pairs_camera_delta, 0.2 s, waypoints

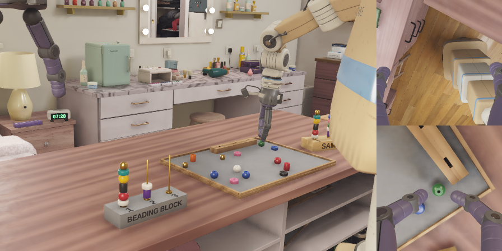R 228 28 1392, -12 96 25, -1 -25 97, 29, tips 0 -23 146, 0 23 147. L -194 -34 516, -3 97 25, 36 -22 91, 126, tips 0 75 146, 0 -74 147. Base. Camera 410, 4 -97 -25

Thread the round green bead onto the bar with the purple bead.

R: position x=+0 y=+3 z=+1 rotation rx=+0.0 ry=-0.1 rz=+0.1 grip=+1 thumb thumb_x=+0 thumb_y=+0 thumb_z=+0 | L: position x=+0 y=+0 z=+0 | base forward=+0 left=+0 turn_left=+0.0
